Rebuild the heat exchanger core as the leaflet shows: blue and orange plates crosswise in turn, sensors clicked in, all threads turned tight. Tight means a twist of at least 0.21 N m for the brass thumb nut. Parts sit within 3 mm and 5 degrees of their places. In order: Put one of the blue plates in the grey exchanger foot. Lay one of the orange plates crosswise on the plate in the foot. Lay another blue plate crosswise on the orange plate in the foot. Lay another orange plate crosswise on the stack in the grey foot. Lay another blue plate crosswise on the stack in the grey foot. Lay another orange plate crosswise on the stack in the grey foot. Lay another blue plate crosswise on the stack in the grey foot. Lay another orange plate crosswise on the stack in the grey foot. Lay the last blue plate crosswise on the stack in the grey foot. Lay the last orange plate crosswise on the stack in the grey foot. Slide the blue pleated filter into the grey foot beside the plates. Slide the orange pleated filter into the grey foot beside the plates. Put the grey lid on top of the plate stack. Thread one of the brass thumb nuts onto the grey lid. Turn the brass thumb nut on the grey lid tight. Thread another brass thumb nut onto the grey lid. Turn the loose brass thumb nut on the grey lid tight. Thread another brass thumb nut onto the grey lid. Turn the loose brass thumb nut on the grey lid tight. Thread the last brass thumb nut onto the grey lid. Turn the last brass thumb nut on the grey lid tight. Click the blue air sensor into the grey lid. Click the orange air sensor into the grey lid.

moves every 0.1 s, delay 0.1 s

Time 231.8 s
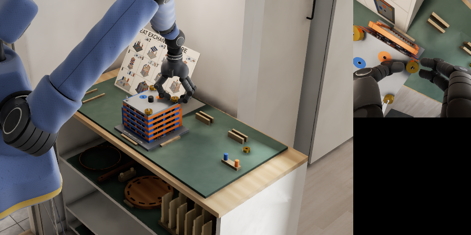C531 R500770728500600500600500496033t500471659i515527660m485527660e483619636

R499499500500469500500
hold
hold
R499499500500500500500
hold
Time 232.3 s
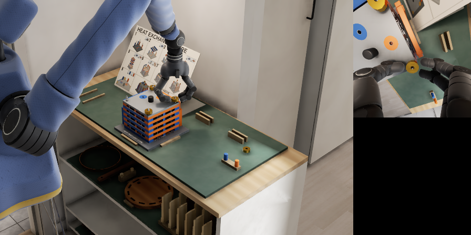C531 R501770728500600500597500524033t500471659i515527660m485527660e481617637

R498499501
hold
hold
R499499500500501500500t500505500i500495500m500495500
R498499500500502500500e509506497
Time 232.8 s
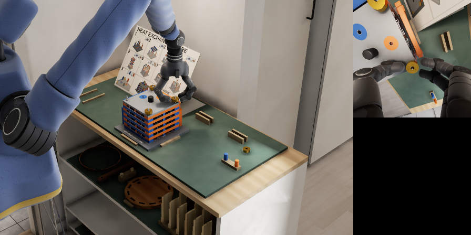C531 R501770728500600500597500524033t500471659i515527660m485527660e481617637

R498499500500503500500i500495500m500495500e513509495
R499499500500503500500t500503500i500495500m500495500e513510495
R499499501500503500500t500498500i500495500m500495500e509507497
R499499501500505499500i500495500m500495500
R498499501500511499500i500495500m500500499e501502502
